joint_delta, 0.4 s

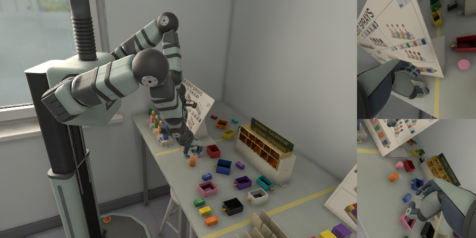R joints 120 11 31 117 7 20 -46, 447 -26 128, -1 -1 -100, 70 72 -1, 12, tips 14 22 91, 14 57 91, 6 37 63, -8 34 56. L joints 132 6 24 127 43 -8 85, 383 209 145, -8 -26 -96, -19 -94 27, 40, tips 13 -13 105, 20 -66 105, 5 -66 105, -9 -33 56. Torso joints 817. Base. Camera 465 -818 708, -9 88 -46, 99 11 2

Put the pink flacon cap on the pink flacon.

R499500500500500500500499t500499500i500500500m500500500r500500499 L507472485483445653214501t500500500i500500500m500501500r500500500 B500500500
